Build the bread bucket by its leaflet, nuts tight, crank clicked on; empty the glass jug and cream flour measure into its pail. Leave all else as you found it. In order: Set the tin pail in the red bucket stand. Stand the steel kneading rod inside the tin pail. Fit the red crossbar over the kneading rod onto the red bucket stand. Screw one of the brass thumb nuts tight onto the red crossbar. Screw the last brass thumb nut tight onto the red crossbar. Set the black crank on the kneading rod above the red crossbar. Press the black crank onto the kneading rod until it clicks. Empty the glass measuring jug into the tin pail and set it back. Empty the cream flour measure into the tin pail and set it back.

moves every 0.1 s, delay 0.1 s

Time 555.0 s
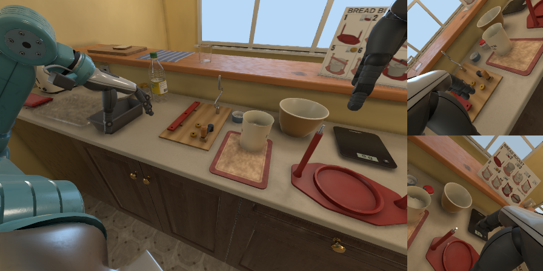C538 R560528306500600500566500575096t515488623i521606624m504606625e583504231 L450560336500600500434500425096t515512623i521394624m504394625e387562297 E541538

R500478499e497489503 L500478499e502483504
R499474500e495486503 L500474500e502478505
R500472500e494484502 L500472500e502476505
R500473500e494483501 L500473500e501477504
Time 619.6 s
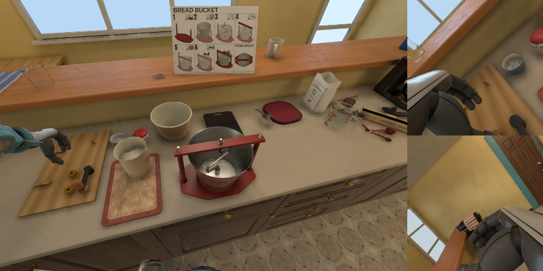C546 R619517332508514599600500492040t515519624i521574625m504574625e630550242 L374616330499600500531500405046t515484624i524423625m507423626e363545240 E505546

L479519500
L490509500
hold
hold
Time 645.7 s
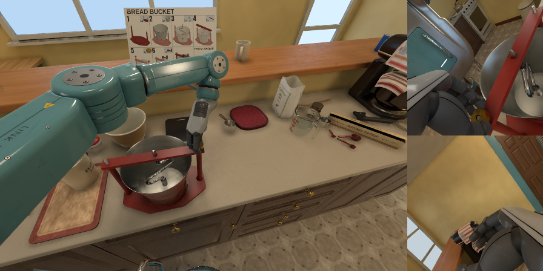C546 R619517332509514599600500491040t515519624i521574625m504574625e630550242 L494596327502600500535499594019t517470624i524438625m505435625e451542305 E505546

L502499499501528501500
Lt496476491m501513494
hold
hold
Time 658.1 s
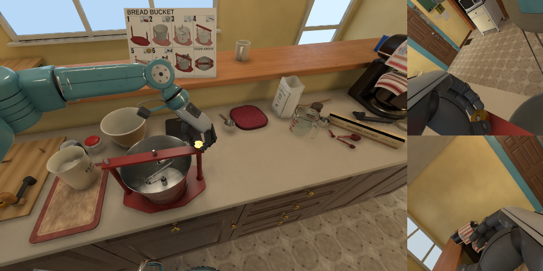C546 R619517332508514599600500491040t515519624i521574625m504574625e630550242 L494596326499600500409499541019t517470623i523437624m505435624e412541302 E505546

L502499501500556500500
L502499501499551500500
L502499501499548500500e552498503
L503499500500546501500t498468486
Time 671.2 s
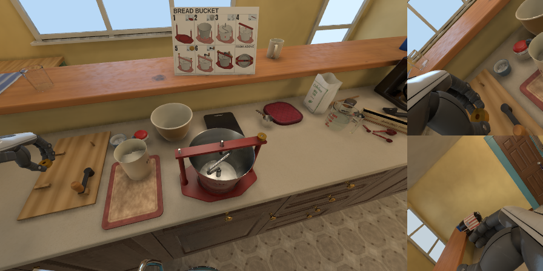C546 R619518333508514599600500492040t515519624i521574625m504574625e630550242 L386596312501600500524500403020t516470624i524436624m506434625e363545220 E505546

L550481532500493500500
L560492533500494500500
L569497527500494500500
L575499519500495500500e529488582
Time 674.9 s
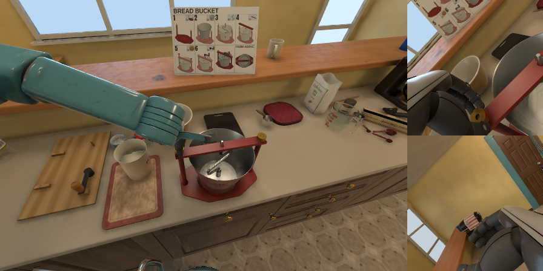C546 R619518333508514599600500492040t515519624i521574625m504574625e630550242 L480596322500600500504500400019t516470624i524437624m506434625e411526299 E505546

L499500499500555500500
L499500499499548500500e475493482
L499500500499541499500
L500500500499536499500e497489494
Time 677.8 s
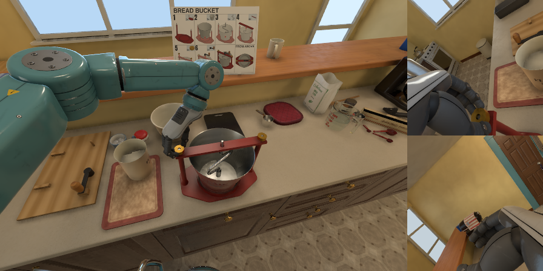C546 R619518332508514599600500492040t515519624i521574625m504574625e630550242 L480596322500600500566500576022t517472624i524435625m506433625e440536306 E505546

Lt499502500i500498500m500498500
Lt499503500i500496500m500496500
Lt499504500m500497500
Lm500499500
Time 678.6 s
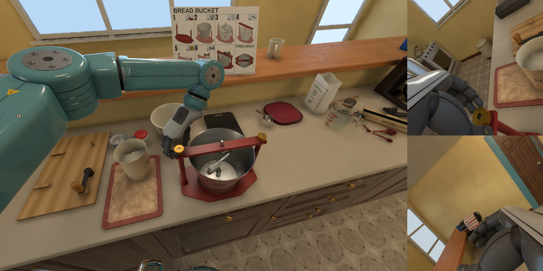C546 R619518332508514599600500492040t515519624i521574625m504574625e630550242 L480596322500600500559500581031t516477624i524430625m506430625e439536306 E505546

L498500500500448500500
L498500500500445500500e466503498
L499500500500444500500
L500500499500444500500e455498492
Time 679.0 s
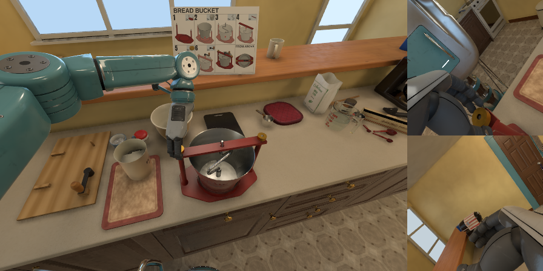C546 R619518332508514599600500492040t515519624i521574625m504574625e630550242 L480595322499600501496499600033t515477624i524429626m506429625e431537305 E505546

L500500499500445499500
L499500499500445499500e449496483
L499500499500445499500
L500500499500445499500e457486478
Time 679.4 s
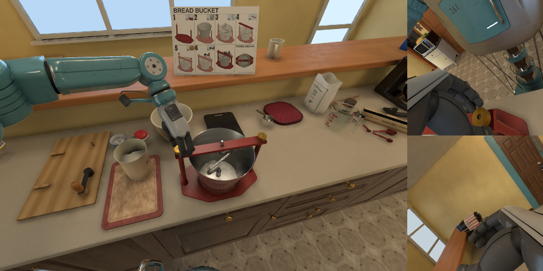C546 R619517332508514599600500492040t515519624i521574625m504574625e630550242 L480595322499600500425499566033t515477624i524429626m506429625e411536301 E505546

L500499499500447499500
L500500498500449500500
L501501498500456500500e485472484
L502499499501465499500e499464489
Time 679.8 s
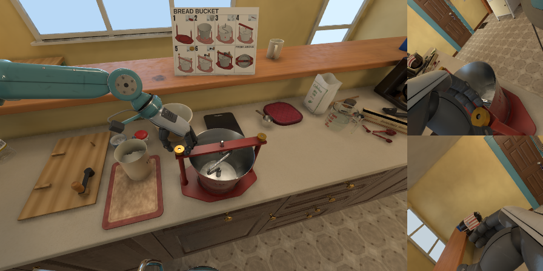C546 R619518333508514599600500492040t515519624i521574625m504574625e630550242 L480596322499600499400499497033t515477624i524429626m506429625e397530293 E505546

L501499500501471499500
L500499499500474500500
L500500498499474500500e505484497
L500500499499472500500e498506501
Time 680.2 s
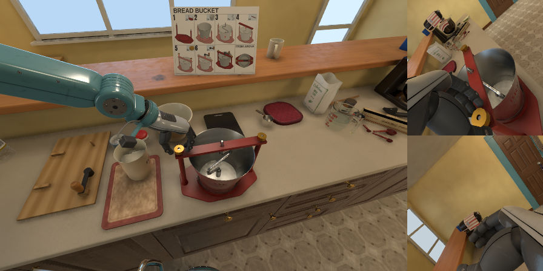C546 R619518332508514599600500492040t515519624i521574625m504574625e630550242 L480596321499600500412499453033t515477624i524429626m506429625e398514289 E505546

L501501500500469500500e491521504
L501500502501468499500e494529507
L501500502501461499500e504527512
L501499501500452500500
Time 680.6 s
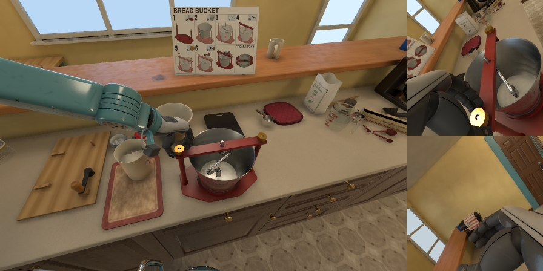C546 R619518333508514599600500492040t515519624i521574625m504574625e630550242 L480596322500600499443499418033t515477624i524429626m506429625e397524291 E505546

L501499501500446500500
L502500501501445500500t500499500i499503500m500501500e548498523
L501501501500444501500t500493500i499507500m500507500
L501500501500445501500t500490500m500511500
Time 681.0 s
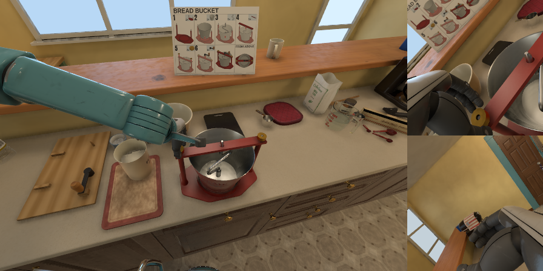C546 R619518332508514599600500491040t515519624i521574625m504574625e630550242 L480595322501600500508500400032t515477624i524430626m506429625e409525298 E505546

L500500499500460501500t500495500i500507500m500505500
L500501498t500499499i500502499m500502499
L500502498499511501500t501489497i499506498m500507497e493496498
L500502498499537501500t502479493i498510496m499512494
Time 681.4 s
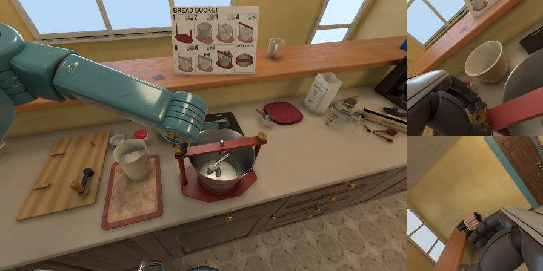C546 R619518332508514599600500491040t515519624i521574625m504574625e630550242 L481595322501600501549500413024t515473624i524436626m507432626e423527303 E505546

L499501498499551500500t503475491i498512496m499514494e455493484
L499501498500555500500
L499500499500556500500t501477492i499512496m500514495
L499500499499557500500t500477492e456500476
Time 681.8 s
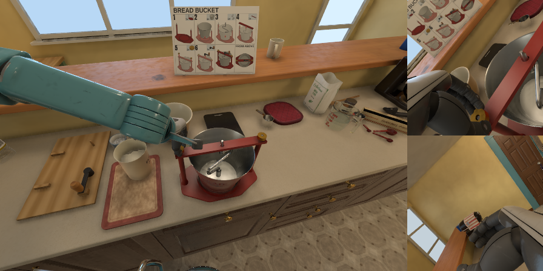C546 R619517332508514599600500492040t515519624i521574625m504574625e630550242 L480595322500600500471500404019t517470624i523437625m506434625e403525295 E505546

L499501499499551500500t499477492m500513495
L499501499500542499500e484490486
L499501500500537499500
L499500500499535500500
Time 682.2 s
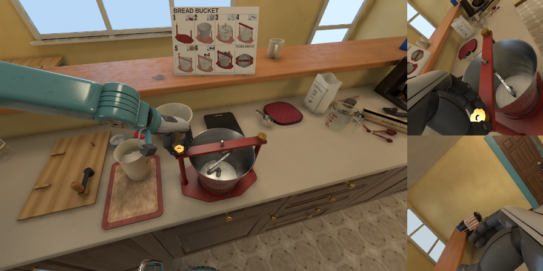C546 R619518332508514599600500492040t515519624i521574625m504574625e630550242 L480596321499600500419499441019t517470624i524438625m506434625e395522289 E505546

L499500501500533500500e497511501
L500500502500532499500e494530504
L499500502500534499500e496541507
Re500499500 L500500502500541500500e506541511
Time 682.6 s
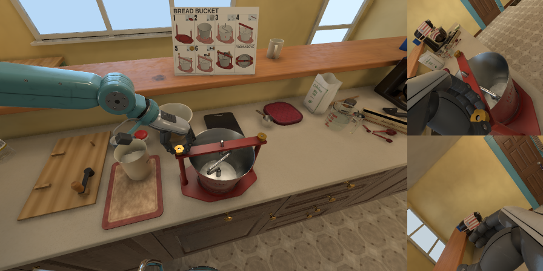C546 R619518333508514599600500492040t515519624i521574625m504574625e630550242 L480596322500600500402499478019t517470624i524438625m506434625e393527290 E505546

L500500502500547500500
L500500502500552500500
L500500502500555500500
L501500502500556500500e545507522
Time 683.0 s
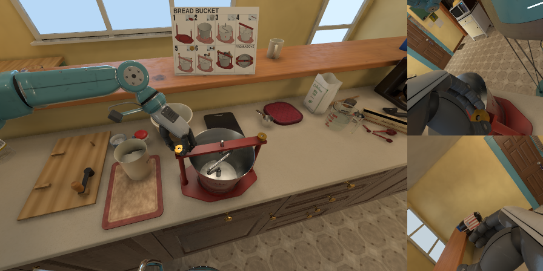C546 R619517332508514599600500491040t515519624i521574625m504574625e630550242 L479596322499600500416499554019t517470624i524438625m506434625e404542298 E505546

L501500502500556500500t498476491
L502500502500556500500e552496517
L502500502500556501500
L503500501501556501500e550492510
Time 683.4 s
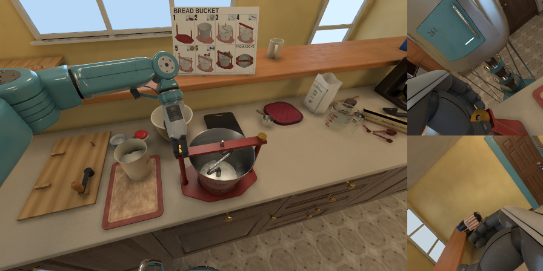C546 R619518332509514599600500491040t515519624i521574625m504574625e630550242 L479596322501600500470500595019t517470624i524438625m506434625e418543303 E505546

L503500501501556501500e544485505
L503500500501556501500
L503499500501554501500e530487501
L503499500500536501500
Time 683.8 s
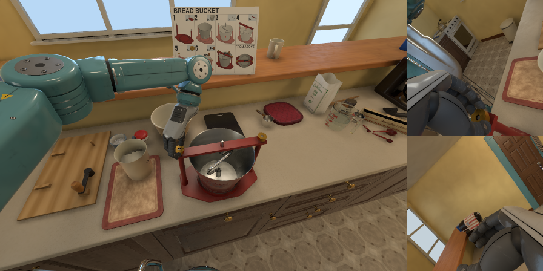C546 R619518333508514599600500491040t515519624i521574625m504574625e630550242 L480596323501600500555499584019t517470624i524438625m506434625e438537306 E505546

L503499499500516501500
hold
Lt497477491
hold
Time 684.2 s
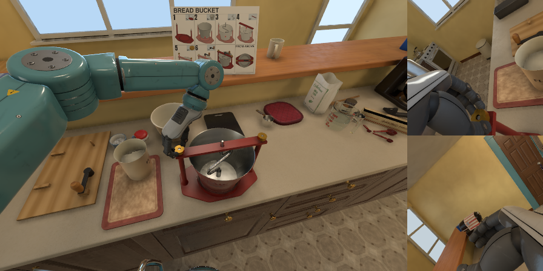C546 R619517332508514599600500492040t515519624i521574625m504574625e630550242 L480596323500600500566500575019t517470624i524438625m506434625e440536306 E505546

Lt498487496i499506498m500508497
Lt500499500i500501500m500501500
Lt500501500i500499500m500499500
Lt500501500i500498500m500498500
Lt499501500i500498500m500498500
L501499500t499502500i500498500m500498500
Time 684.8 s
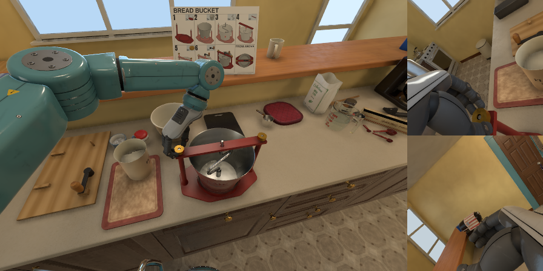C546 R619517332508514599600500492040t515519624i521574625m504574625e630550242 L480596322500600500566500575024t518472624i525435625m506432626e440536306 E505546

Lt498505500i499495500m500496500
Lt498505500i499494500m500497500
Li499495500m500499500
Lt499501500i499498500
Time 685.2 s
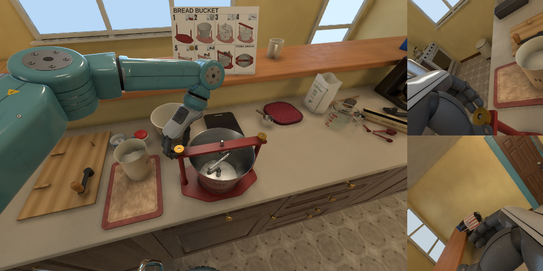C546 R619517332508514599600500492040t515519624i521574625m504574625e630550242 L480595322500600500566500575033t516477624i524429625m506429626e440536306 E505546

L500500500500490500500t499500500e499497500
L499500500501469500500i500501500
L498500500501452500500
L498501500500445500500e469506499
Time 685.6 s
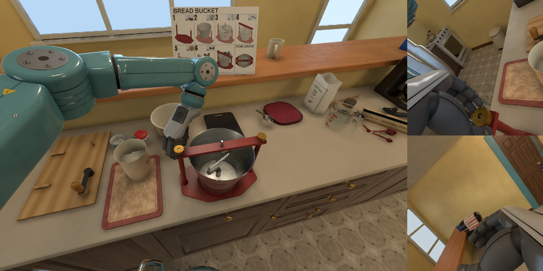C546 R619518332508514599600500492040t515519624i521574625m504574625e630550242 L480596322500600501542499591033t515477624i524429625m506429626e438536306 E505546

L499500500499444500500
L500500499499444500500e457499493
L500500499500445499500
L499499499500445499500
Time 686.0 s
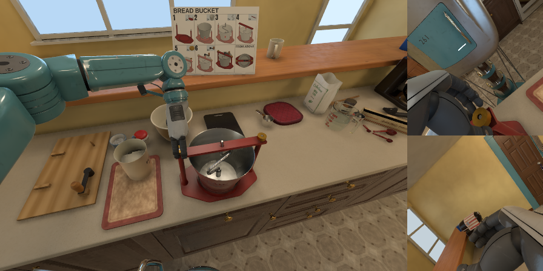C546 R619518332508514599600500492040t515519624i521574625m504574625e630550242 L480596322499600500464499593033t515477624i524429625m506429626e423537304 E505546

L499499499500444499500e450493481
L500500499500444499500
Re500500500 L500500499500446499500e461484477
L500500499500449499500
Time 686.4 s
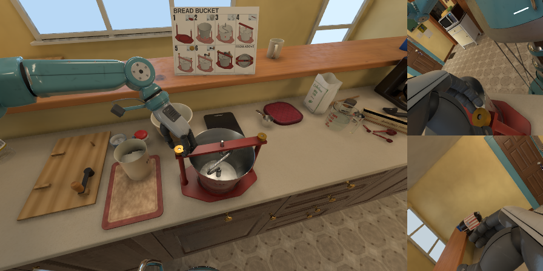C546 R619518333508514599600500492040t515519624i521574625m504574625e630550242 L480596322499600500405499530033t515477624i524429625m506429626e400533295 E505546

L500499499501453500500
L501499498500462499500e495464487
L502499499500469499500
L501500500500473500500e512464494
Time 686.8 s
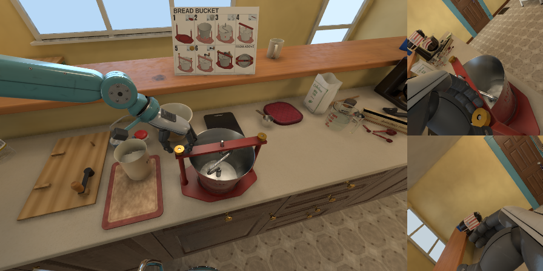C546 R619518333508514599600500492040t515519624i521574625m504574625e630550242 L480596322500600500404499474033t515477624i524429625m506429626e397519290 E505546

L500500499500474500500e509478496
L500500498499472500500e501497499
L500500499500470500500e494517503
L501500501501469500500e492527506
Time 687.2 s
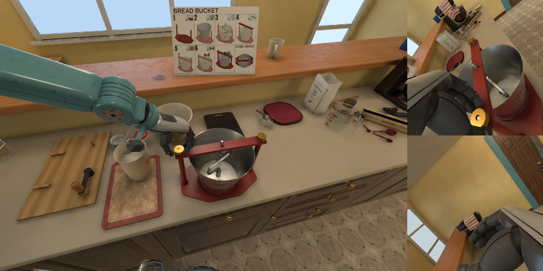C546 R619518333508514599600500492040t515519624i521574625m504574625e630550242 L480596321499600499418499443033t515477624i524429625m506429626e399514289 E505546

L501500502501465499500e500530510
L501500501500456499500
L501499501500448500500
L502499501500444500500
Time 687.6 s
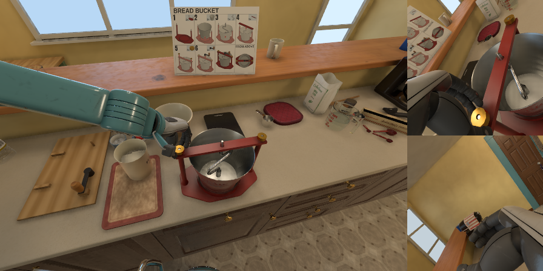C546 R619518333508514599600500491040t515519624i521574625m504574625e630550242 L480596322500600499470499405033t515477624i524429625m506429626e403524295 E505546

L501500501501444500500t500496500i500504500m500505500e552499522
L500501501501444501500t500490500i500510500m500506500
L500501500500453501500t500490500i500505500
L501501499499473501500t500499500i500505500m500501499
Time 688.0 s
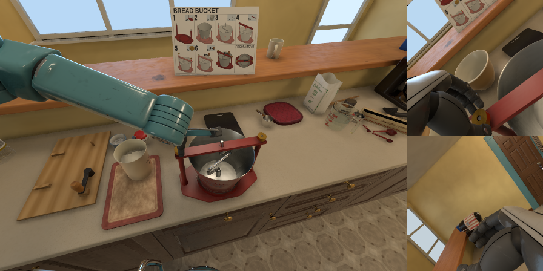C546 R619518333509514599600500491040t515519624i521574625m504574625e630550242 L480596322501600501538500407024t515473625i524435626m506432626e418525301 E505546

L500502499499499501500t502494498i499503499m500506498e505496500
L500502499500527501500t503485495i498509497m500511496
L499501499500547500500t503475491i498513495m499515494
L499500498499555500500t502475491i498512496e450500482
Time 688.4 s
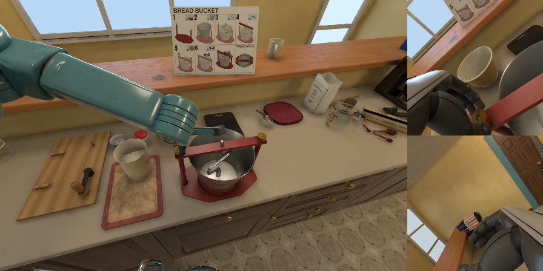C546 R619518332508514599600500492040t515519624i521574625m504574625e630550242 L480596322500600500528500404021t516471624i524436625m506433625e420524302 E505546

L499500498499556500500
L499500499500556500500m500514495e454501476
L499500499500552499500t500477492
L499500499499545499500t499477492e480491484
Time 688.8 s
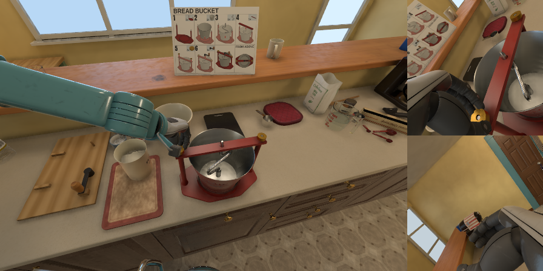C546 R619518333508514599600500492040t515519624i521574625m504574625e630550242 L480596322499600500450500413019t518470624i524437625m506434625e400525294 E505546

L499500500499538500500
L499500500499534500500
L499500500500533499500
L500500501500532499500e494522502
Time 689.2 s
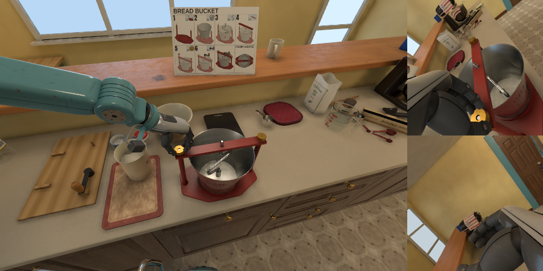C546 R619518333508514599600500492040t515519624i521574625m504574625e630550242 L480596321500600499410499457019t517470624i524437625m506434625e394522289 E505546

L500500501500532500500e494535505
L499500501500536500500t498476491m500513495
L500500501500541500500
L500500501500546500500
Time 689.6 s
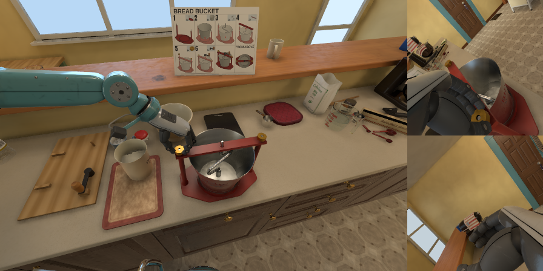C546 R619518333508514599600500492040t515519624i521574625m504574625e630550242 L480596322500600499400500499020t517470624i524437625m506434625e394533291 E505546

L500500501500551500500e532515521
L500500502500555500500
L501500502500556500500e547507522
L501500501500556500500t497476492
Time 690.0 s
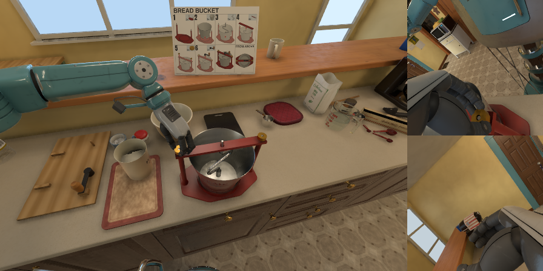C546 R619517332508514599600500491040t515519624i521574625m504574625e630550242 L479596322500600499432501573020t517470624i524437625m506434625e410540301 E505546

L502500501501557501500e553500516
L502500501501557501500
L502500501501556501500e547495508
L503500501501556501500e543487504
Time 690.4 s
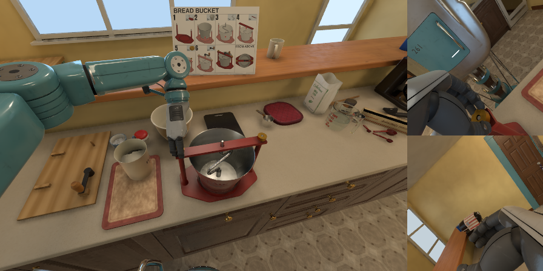C546 R619518332509514599600500491040t515519624i521574625m504574625e630550242 L479596322501600500505500600020t517470624i524437625m506434625e429540306 E505546

L503499500501556501500t496476491
L503499500501550501500e526488500
L503499500501530501500
hold
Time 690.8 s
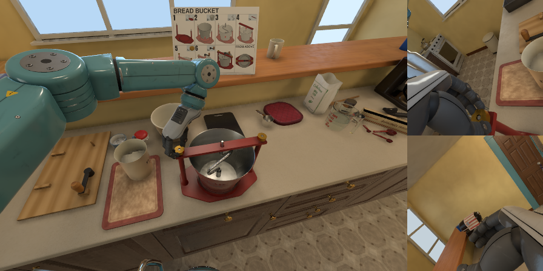C546 R619518333508514599600500492040t515519624i521574625m504574625e630550242 L480596323501600500563500578020t517470624i524437625m506434625e439537306 E505546

L502499499501502501500
hold
Lt496479492i499509497m500512495
Lt498490497i499504499m500506498
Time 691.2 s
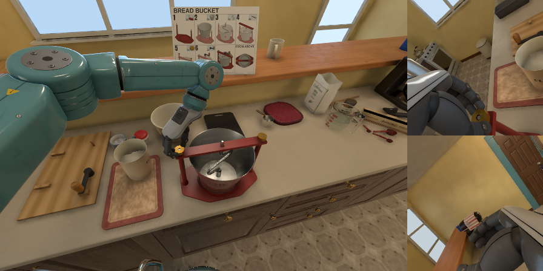C546 R619518333508514599600500492040t515519624i521574625m504574625e630550242 L480596323500600500565500576020t516470624i524437625m506434626e440536306 E505546

Lt500501500i500499500m499500500
Lt500501500m500499500
Lt500501500i500498500m500498500
Lt499502500i499498500m500498500
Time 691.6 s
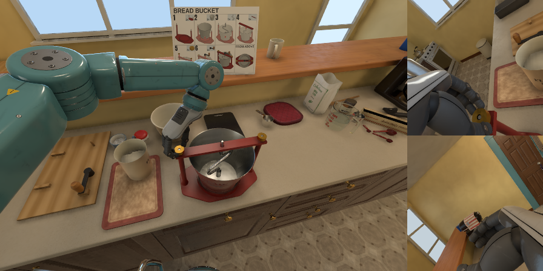C546 R619518333508514599600500492040t515519624i521574625m504574625e630550242 L480596322500600500566500576024t517472624i524435625m506432626e440536306 E505546

L501499500t499503500i499497500m500496500
Lt499505500i499496500
Lt499504500i500496500m500499500
Li500497500
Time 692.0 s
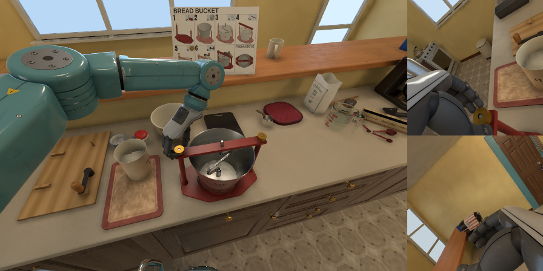C546 R619518333508514599600500492040t515519624i521574625m504574625e630550242 L480596322500600500566500575032t516476624i524430625m506428626e440536306 E505546

Li500499500m500501499
L499500500500484500500
L499500500500463500500
L499500500500449500500e475504499
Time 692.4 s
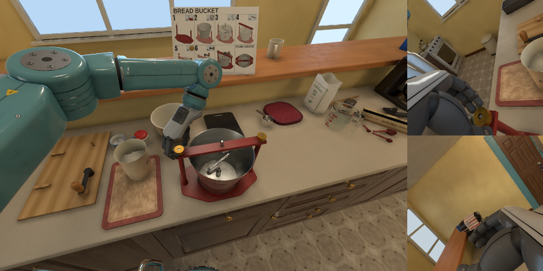C546 R619518333508514599600500492040t515519624i521574625m504574625e630550242 L480596322500600500553500585033t516477624i524429625m506429625e439536306 E505546

L498500500500445500500
L499500500500444500500
L499501499500444500500e454501492
L499500499500444499500
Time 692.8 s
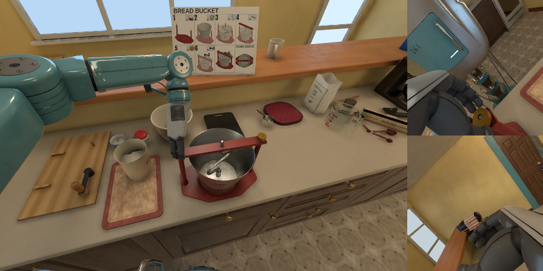C546 R619518333508514599600500492040t515519624i521574625m504574625e630550242 L480596322499600501468499595033t516477624i524429625m506429625e422538304 E505546

L499499499500445499500e450495484
L500499499500445499500
L500500499500445499500e456487478
L500500499500447499500
